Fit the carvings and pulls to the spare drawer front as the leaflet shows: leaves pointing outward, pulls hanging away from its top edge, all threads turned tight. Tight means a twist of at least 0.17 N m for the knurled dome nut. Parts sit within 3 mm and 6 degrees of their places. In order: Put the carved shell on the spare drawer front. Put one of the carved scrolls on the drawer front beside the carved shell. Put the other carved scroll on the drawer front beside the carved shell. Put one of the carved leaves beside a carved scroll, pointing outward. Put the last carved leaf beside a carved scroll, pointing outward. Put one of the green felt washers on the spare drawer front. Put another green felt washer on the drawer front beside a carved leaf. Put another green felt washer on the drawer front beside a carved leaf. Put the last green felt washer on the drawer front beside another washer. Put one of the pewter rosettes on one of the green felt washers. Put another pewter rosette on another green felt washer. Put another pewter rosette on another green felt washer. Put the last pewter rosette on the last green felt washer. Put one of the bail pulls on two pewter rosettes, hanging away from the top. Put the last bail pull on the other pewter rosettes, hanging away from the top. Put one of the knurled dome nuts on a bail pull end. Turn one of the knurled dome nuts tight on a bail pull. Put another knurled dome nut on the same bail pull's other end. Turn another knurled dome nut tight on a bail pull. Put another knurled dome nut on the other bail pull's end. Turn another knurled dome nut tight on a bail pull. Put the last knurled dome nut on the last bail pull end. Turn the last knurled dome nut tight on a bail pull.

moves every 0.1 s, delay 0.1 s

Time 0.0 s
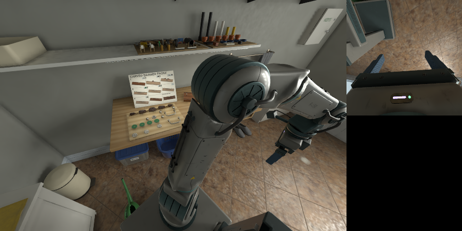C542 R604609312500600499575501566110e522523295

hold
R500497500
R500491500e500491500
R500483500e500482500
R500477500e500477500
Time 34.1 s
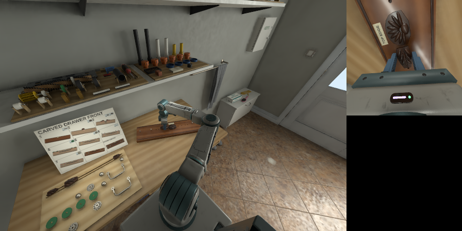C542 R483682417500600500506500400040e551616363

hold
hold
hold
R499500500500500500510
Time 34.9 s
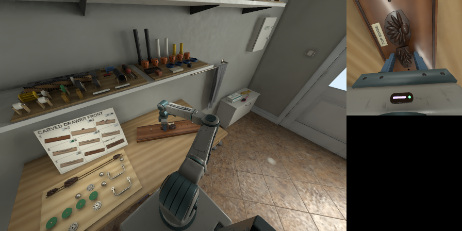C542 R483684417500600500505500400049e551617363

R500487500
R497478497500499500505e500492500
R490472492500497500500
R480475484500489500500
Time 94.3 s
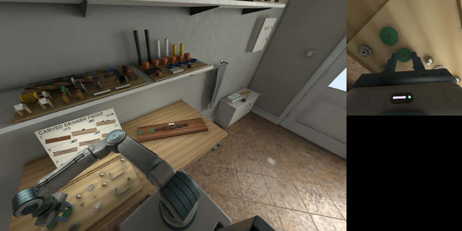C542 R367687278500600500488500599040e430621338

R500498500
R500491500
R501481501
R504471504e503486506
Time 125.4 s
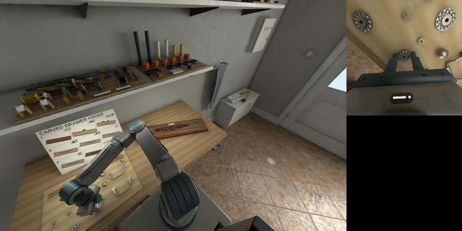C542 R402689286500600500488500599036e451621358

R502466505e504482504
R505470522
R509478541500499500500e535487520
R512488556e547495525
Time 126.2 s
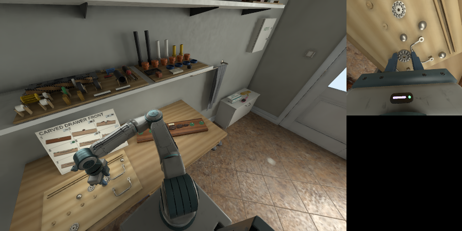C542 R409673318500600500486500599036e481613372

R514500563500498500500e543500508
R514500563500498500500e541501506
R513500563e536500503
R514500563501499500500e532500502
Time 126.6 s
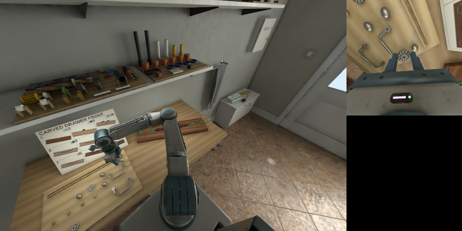C542 R415674345500600499483501599036e499614375

R514499562501498500500
R513499562e523499500
R513501562500499500500e517504500
R512499559500499500500e512501499
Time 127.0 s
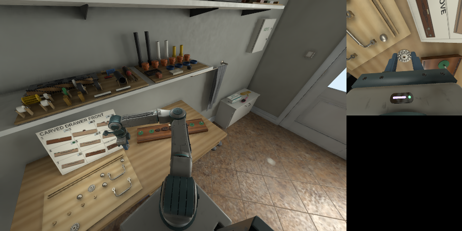C542 R421674372500600500481500598036e509615375

R512499554501499500500e506499500
R510501546501499500500e503500499
R508500540501499500500e500498500
R507502533e499501500
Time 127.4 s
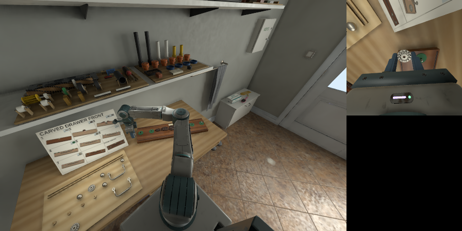C542 R426673394500600500480500598036e511614375

R505501527e499502500
R504505518e499504500
R502505511
R501503505
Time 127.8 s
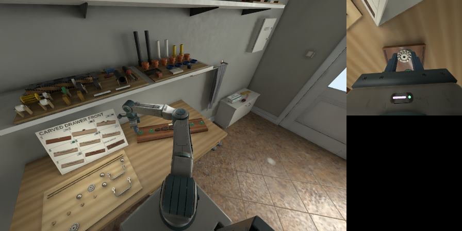C542 R428675404500600500479500598036e510615374

hold
hold
R505502501
R510504503
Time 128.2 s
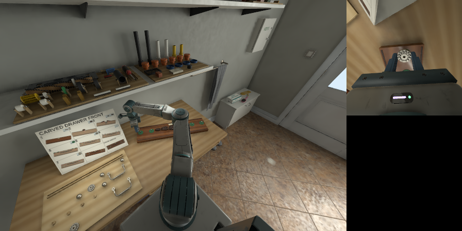C542 R429676405500600500479500598036e511615375

R512506503
R509507502
R504507501
R501506500
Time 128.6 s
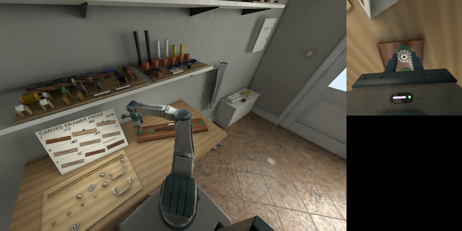C542 R432679406500600500479500598036e514616374

R500506500
R500507500
R500511500
R500514500e499511500
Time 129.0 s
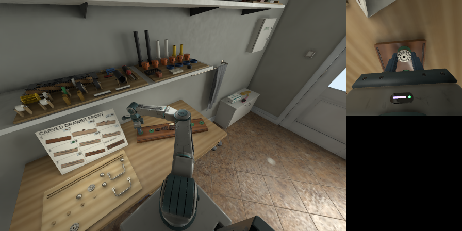C542 R433682406500600500479500598036e514618374

R500512500
R500507500
hold
R500501500
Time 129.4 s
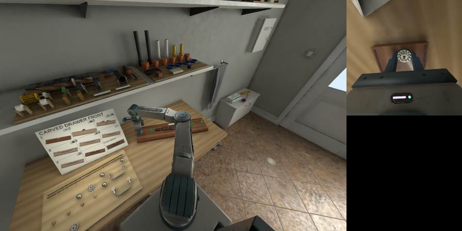C542 R432685406500600500479500598036e514620374

hold
hold
R500501500500500500510
hold
hold
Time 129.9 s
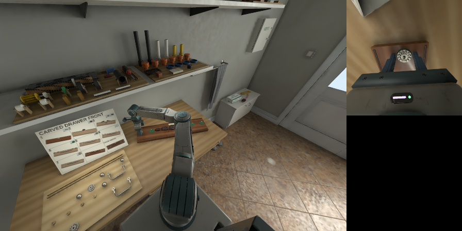C542 R433686406500600500479500598046e514620374

hold
R500495500
R500487500
R499478496500500500504
R496472489e502487500
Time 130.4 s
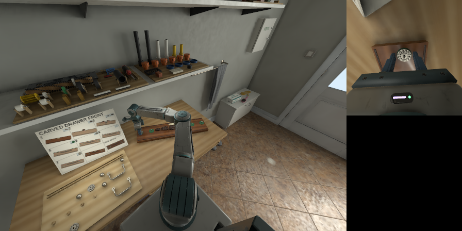C542 R433682406500600500480500598046e514617374

R492475476e500490500
R486485460e498493500
R482493447500501500500e494497501
R480498441
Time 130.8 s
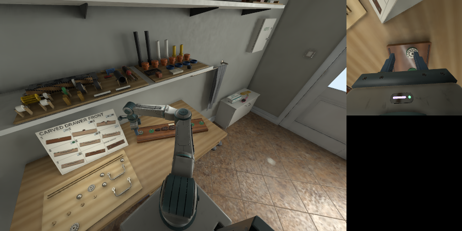C542 R428674393500600501480499598050e513615374

R479500439499501500500e484498500
R479501439499501500500e480502501
R479500439499501500500e475501500
R479499439500501500500e470498500
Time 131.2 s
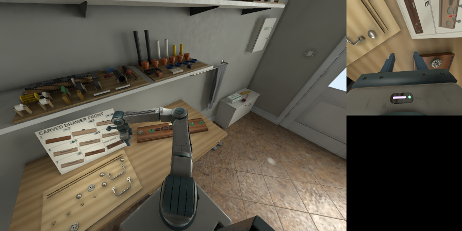C542 R419673367500600500481499598050e505614375

R479501438500501500500e464502498
R478499439499501500500e460499496
R479502439499501500500e458499494
R479499439500502500500e456498492
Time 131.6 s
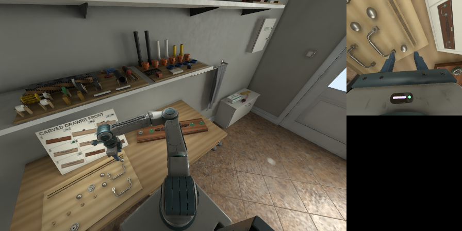C542 R410673341500600500483500599050e488613373

R479499438e451500488
R479500439499501500500e449501484
R479500439499501500500e448501480
R479500439e450501478
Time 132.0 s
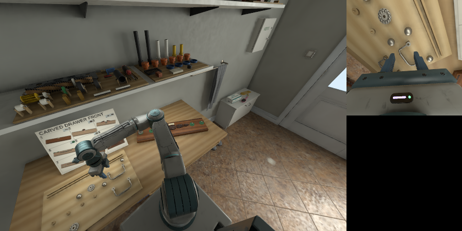C542 R401673315500600500485500599050e467613367

R479500439500501500500e449500473
R479500439e449500469
R480500441500501500500e452501466
R482501446e459501467
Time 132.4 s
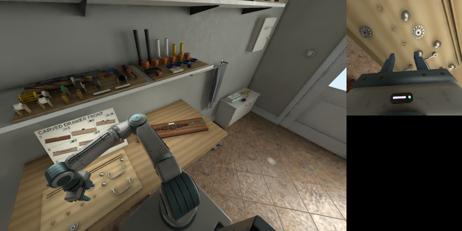C542 R391673289500600501487499599050e445613353

R484503452499501501500e466503469
R485504458499501501500e472503472
R489510467e478506476
R492515477e485510483
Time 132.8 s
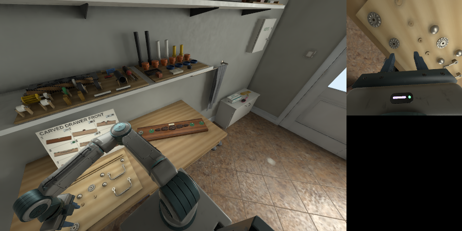C542 R384676269500600500488500599050e432615341

R495515487
R499513494500500500500
R500508499
R500504500
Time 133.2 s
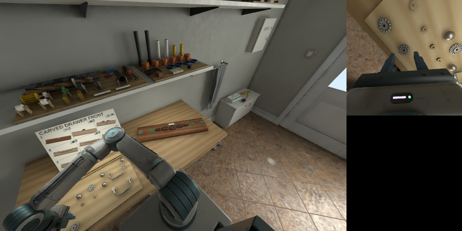C542 R383681264500600500488500599050e429617338

hold
R500500500
hold
R500504500
R500513500
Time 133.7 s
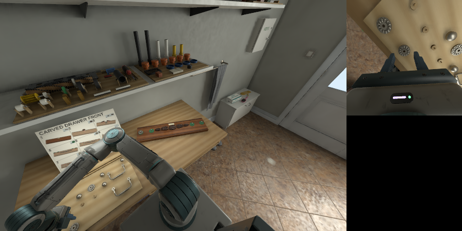C542 R383682264500600500488500599050e429617338

R500518500e499512498
R500516500
R500512500
R500507500
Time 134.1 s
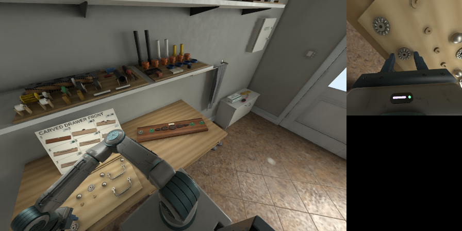C542 R383688264500600500488500599050e429621337

R500504500
hold
R500500500500500500473
hold
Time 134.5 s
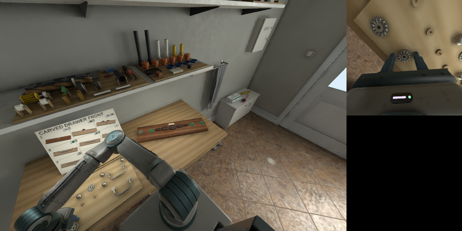C542 R382689264500600500488500599050e429621337

hold
hold
R500495500
R501487500
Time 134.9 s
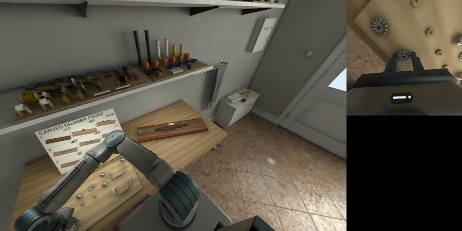C542 R382689264500600500488500599037e429621337

R501477501e501490502
R501468502e501485502
R505468512
R514474529e522485526
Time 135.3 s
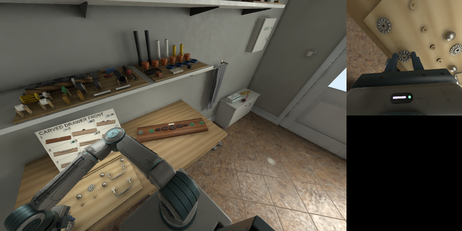C542 R383677266500600500488500599037e431615340

R521483546500499500500e535492538
R525492555e542496540
R526498557e547499540
R526500557500499499500e551500537
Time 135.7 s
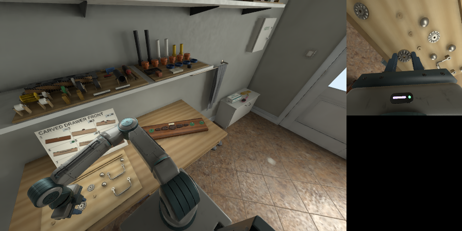C542 R393673287499600500487500599037e448613356

R527501558e553499533
R527501558500499500500e554501528
R526498558500499500500e555499524
R527501557e556499520
